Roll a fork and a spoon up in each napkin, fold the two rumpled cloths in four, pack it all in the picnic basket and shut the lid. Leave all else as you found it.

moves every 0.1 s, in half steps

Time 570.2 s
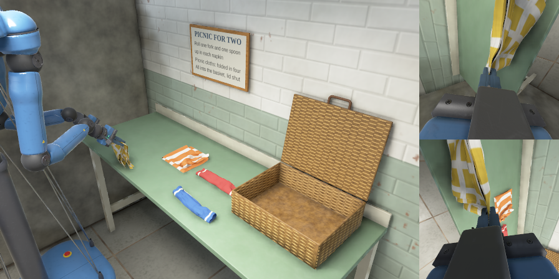C528 R382696620550569552548428549007e331654512 L351696653556569546447573456004e241654604

R519446519495502505500 L521444519497498506500
R520446517495500505500 L520444517497498506500
R520446515495500503500 L518444517497500504500
R518444515495500503500 L518442517497500504500
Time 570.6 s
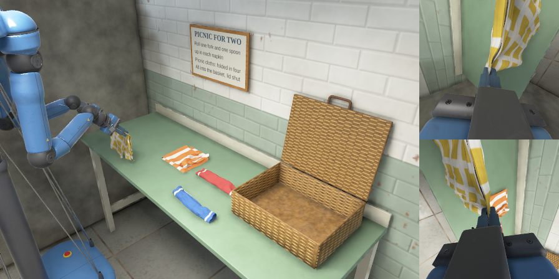C528 R386684624548572549551431552007e332656521 L355684657553572545445569454004e249655606

R516442514 L516440514498500502500
R516442514 L514442514
R516440514 L514440514
R514440514500500502500 L514440514498500502500
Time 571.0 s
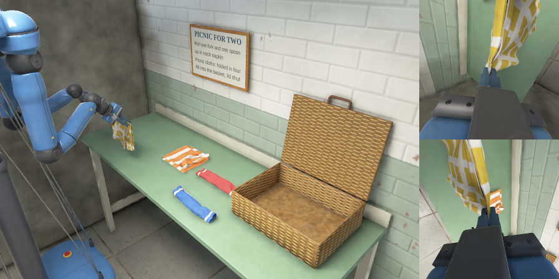C528 R390672627547573548551432553007e335656529 L358672660553573544444569453004e258656609

R514440514 L514440514
R516442513 L514442512
R512450512 L514448512
R511458510498500500500 L511456510
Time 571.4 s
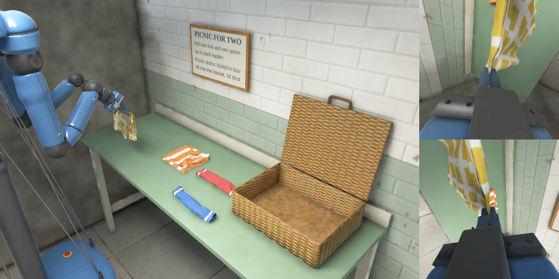C528 R393659630547574548552433553007e339656538 L361659663552574543444568453004e268656613

R507470505 L507468505
R504480503 L504482503
R502490502 L502492502
hold
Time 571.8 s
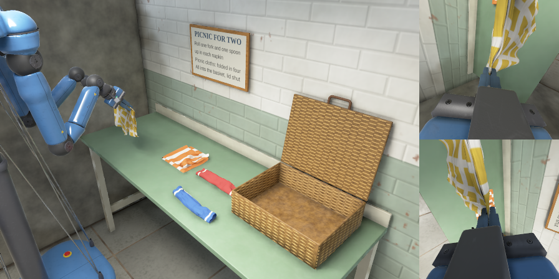C528 R394653631547574548552433553007e341656543 L363653665552574543444568453004e272656614

L500500500500500502500
hold
hold
hold
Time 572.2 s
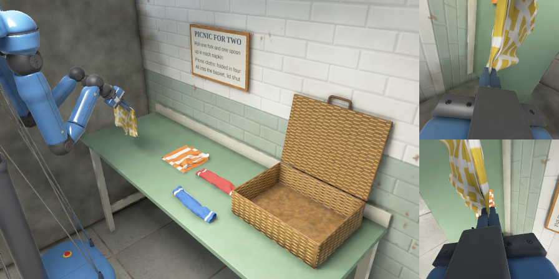C528 R394654631547574548552433553007e341656543 L363654665551574543443567453004e272656615

R498500500500500502500 L498498500
hold
R500498498
hold
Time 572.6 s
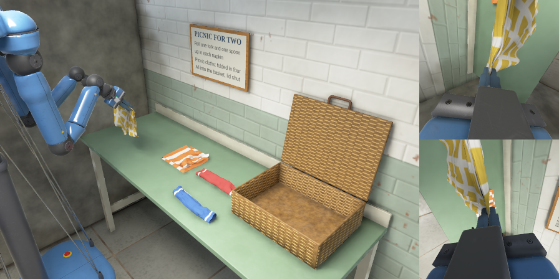C528 R394653631546575548552433553007e341656543 L363653665551574543443567453004e272656615

hold
hold
hold
hold
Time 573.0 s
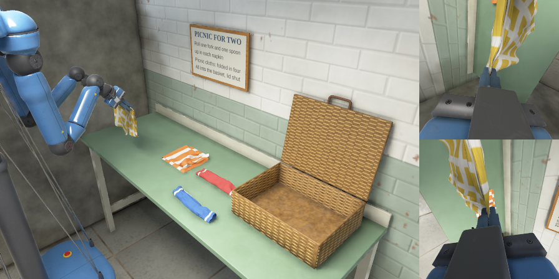C528 R394653631546575548552433553007e341656543 L363653665551574543443567453004e272656615

hold
B500498500
B501495500
B502490500
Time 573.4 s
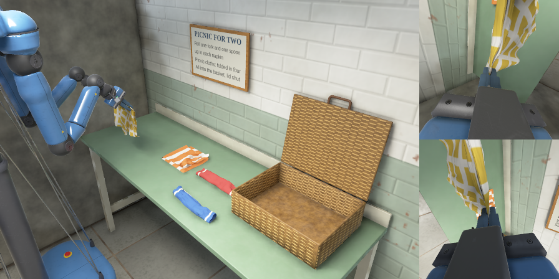C528 R395653630547575548552433553007e342656542 L363653664552574543443567452004e273656614

R502500498 B502486500
L505500497 B503481500
B504476500
B505472500
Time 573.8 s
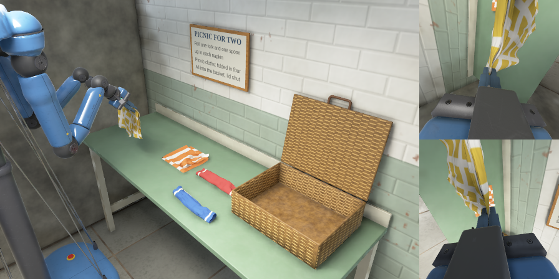C528 R403653625547575548552433553007e348656537 L371653658552574543443567452004e279656609

B506468500
B506464500
B507460500
B507457499
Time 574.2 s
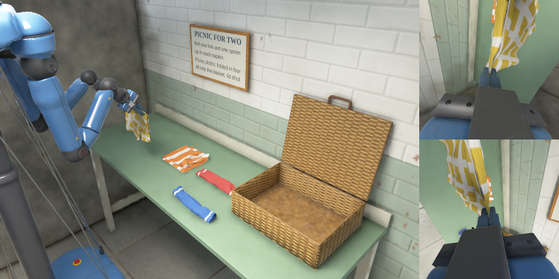C528 R416653615547575548552433553007e361656528 L385653648552574543443567452004e292656599

B508453499
B509450500
B510446500
B510444500
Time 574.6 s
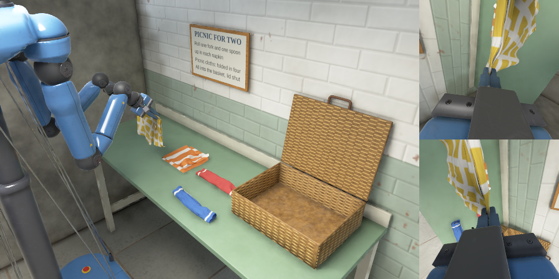C528 R435653600547575548552433553007e379656514 L404653634552574543443567453004e311656586

B510441500
B510439500
B511437499
B511435499
